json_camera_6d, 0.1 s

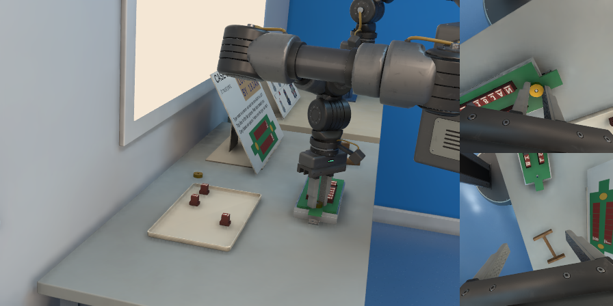R 343 -177 1611, -8 95 31, -96 -15 22, 104. L 203 111 1373, -8 95 31, -81 12 -58, 24. Camera 561, 7 -95 -31
{"right": {"position": [0.343, -0.177, 1.611], "rotation": [-0.258, 0.282, -0.924, -0.963, -0.152, 0.222], "gripper": 0.104}, "left": {"position": [0.203, 0.111, 1.373], "rotation": [0.584, 0.294, -0.757, -0.808, 0.121, -0.576], "gripper": 0.024}}

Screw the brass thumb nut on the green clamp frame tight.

{"right": {"position": [0.343, -0.177, 1.611], "rotation": [-0.257, 0.282, -0.924, -0.963, -0.151, 0.222], "gripper": 0.104}, "left": {"position": [0.204, 0.111, 1.372], "rotation": [0.565, 0.296, -0.770, -0.822, 0.119, -0.557], "gripper": 0.020}}
